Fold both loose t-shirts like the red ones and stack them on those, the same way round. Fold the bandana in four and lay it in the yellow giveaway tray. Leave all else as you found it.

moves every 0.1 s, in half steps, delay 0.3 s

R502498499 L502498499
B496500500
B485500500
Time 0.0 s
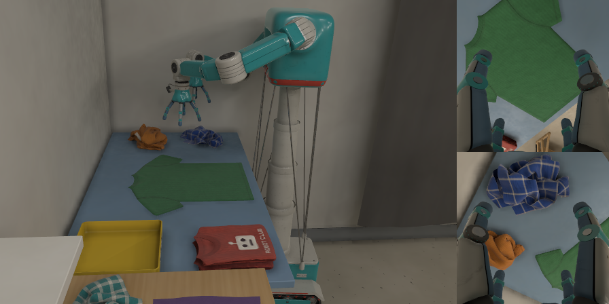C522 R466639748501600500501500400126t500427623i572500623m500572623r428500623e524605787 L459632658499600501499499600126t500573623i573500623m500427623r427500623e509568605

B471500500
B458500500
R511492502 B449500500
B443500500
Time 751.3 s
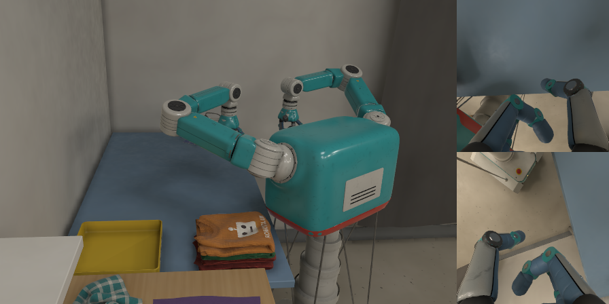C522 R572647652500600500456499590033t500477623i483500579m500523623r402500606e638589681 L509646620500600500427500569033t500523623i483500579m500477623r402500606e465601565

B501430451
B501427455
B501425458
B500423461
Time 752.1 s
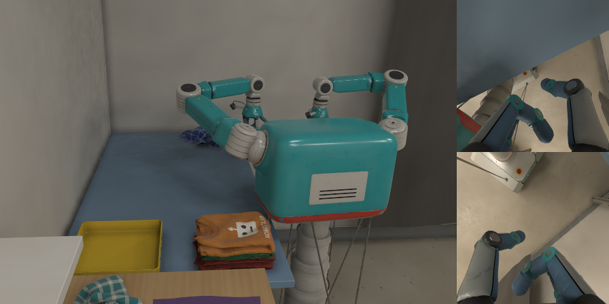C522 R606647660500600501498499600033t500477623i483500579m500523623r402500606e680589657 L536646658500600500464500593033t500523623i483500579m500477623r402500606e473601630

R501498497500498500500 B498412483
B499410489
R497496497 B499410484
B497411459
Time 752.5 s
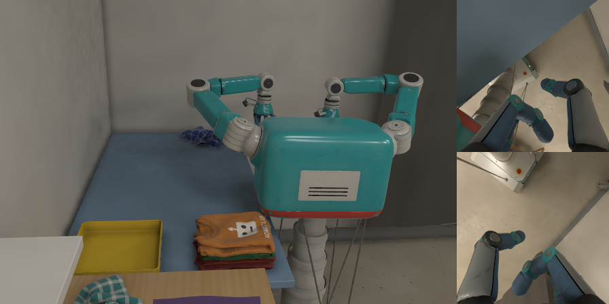C522 R617647660500600500512500599033t500477623i483500579m500523623r402500606e688589648 L547646668500600500477500597033t500523623i483500579m500477623r402500606e479601645

B500411453
R504498499 B504411457
B508409480
R500502504 B512409515
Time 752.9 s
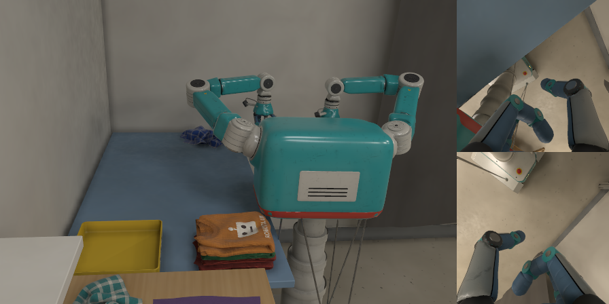C522 R617647658500600500511500599033t500477623i483500579m500523623r402500606e690589643 L547646666500600500477500597033t500523623i483500579m500477623r402500606e481601647

R490496497 B516408523
L497494493 B525409523
B535410523
B546410523
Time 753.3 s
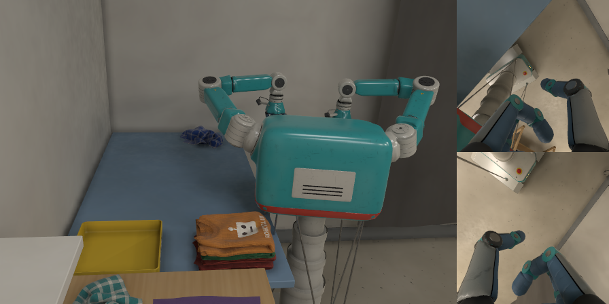C522 R626647657500600500522500598033t500477623i483500579m500523623r402500606e696589638 L558646673500600500487500599033t500523623i483500579m500477623r402500606e488601657

B554411523
R500498500 B562412523
B567414522
B570415522
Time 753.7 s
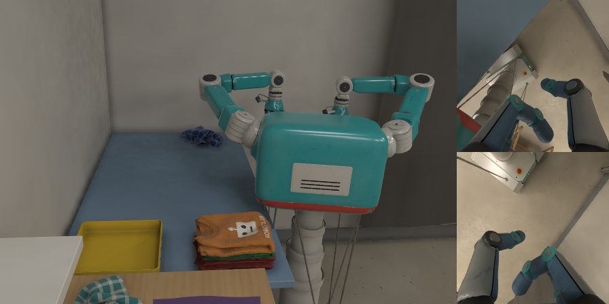C522 R627647669500600500522500598033t500477623i483500579m500523623r402500606e696589650 L558646684500600500487500599033t500523623i483500579m500477623r402500606e488601669

B571416522
B570417522
B566418522
B559419522
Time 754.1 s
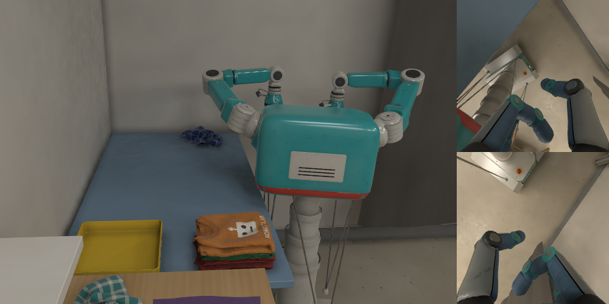C522 R629647695500600500522500598033t500477623i483500579m500523623r402500606e698589676 L560646710500600500487500599033t500523623i483500579m500477623r402500606e490601695

R500496494500500500500 B551419523
B542420523
R499496496 B531420524
B519420524
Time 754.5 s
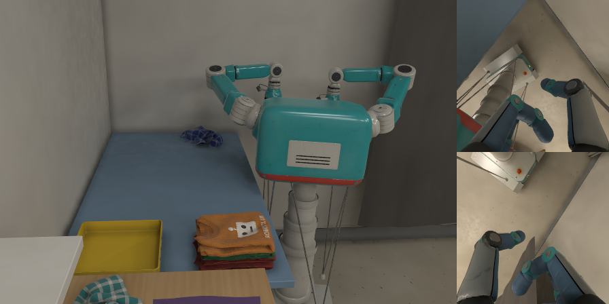C522 R631647723500600500522500598033t500477623i483500579m500523623r402500606e701589706 L563646739500600500488500599033t500523623i483500579m500477623r402500606e493601726

B511420529
B511420540
L495498498 B514421549
B518422564
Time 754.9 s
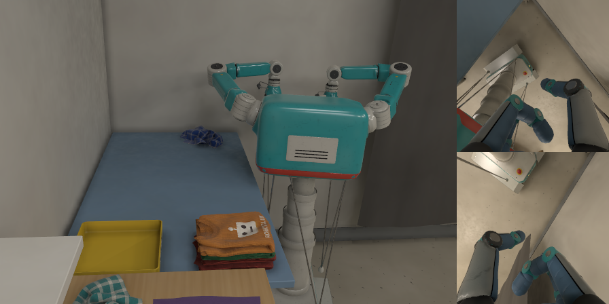C522 R631647732500600500522500598033t500477623i483500579m500523623r402500606e700589714 L563646747500600500488500599033t500523623i483500579m500477623r402500606e492601731

B521424583
R495496498 L497498497500498500500 B522426592
L497498499 B522429596
B522432598
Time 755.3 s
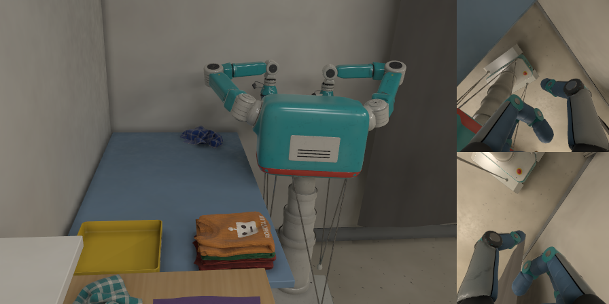C522 R626647737500600500515500599033t500477623i483500579m500523623r402500606e697589724 L557646747500600500480500598033t500523623i483500579m500477623r402500606e488601727

B522434597
B520437591
B517439581
B512441568
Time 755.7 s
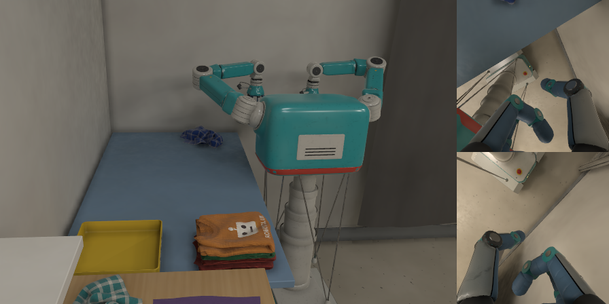C522 R607647749500600500492500600033t500477623i483500579m500523623r402500606e676589754 L537646743500600500458500591033t500523623i483500579m500477623r402500606e473601706

B505443554
L502496499 B499444540
hold
R503496497 L504498499 B494450485
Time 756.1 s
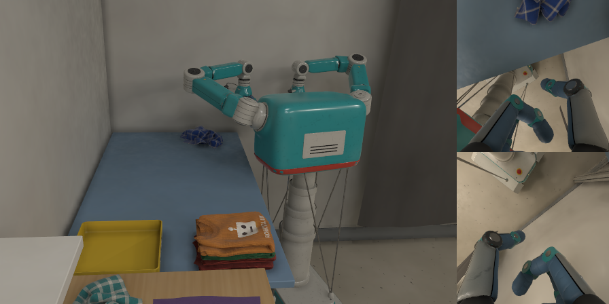C522 R592647756500600500478500598033t500477623i483500579m500523623r402500606e661589770 L524646740500600500445500584033t500523623i483500579m500477623r402500606e467601693

L508498505500502500500 B497451484
B498450500
L496498500 B499448522
B499449523
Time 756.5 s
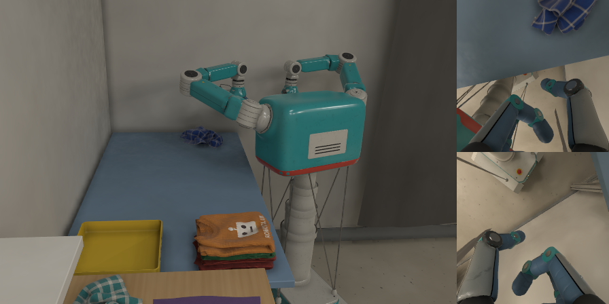C522 R589647755500600500473500596033t500477623i483500579m500523623r402500606e661589770 L522646735500600500441500581033t500523623i483500579m500477623r402500606e468601692

B499450514
B499450518
B499451524
L498498494 B499451523
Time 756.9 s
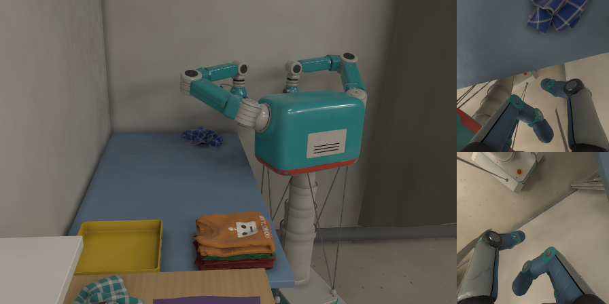C522 R587647756500600500471500596033t500477623i483500579m500523623r402500606e657589774 L520646736500600500441500580033t500523623i483500579m500477623r402500606e466601689

R501496497 B500452521
B501453524
B501453531
B501453536
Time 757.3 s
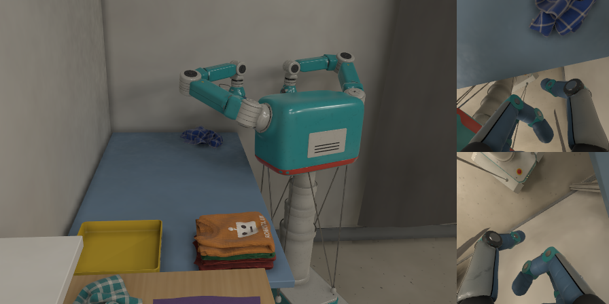C522 R584647756500600500468500595033t500477623i483500579m500523623r402500606e654589776 L518646734500600500438500578033t500523623i483500579m500477623r402500606e466601685

B501454533
B501456530
B502456535
B502457534
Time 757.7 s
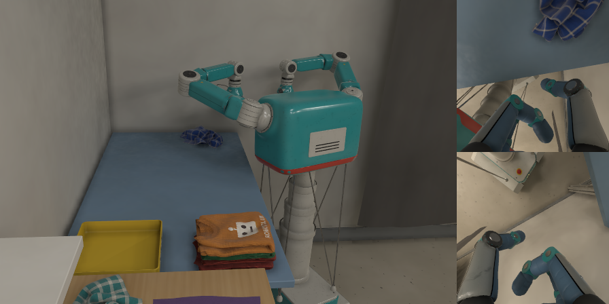C522 R580647758500600500464500593033t500477623i483500579m500523623r402500606e649589780 L514646733500600500435500576033t500523623i483500579m500477623r402500606e464601682

B502458536
L501496497 B501459537
B501460532
B501461525
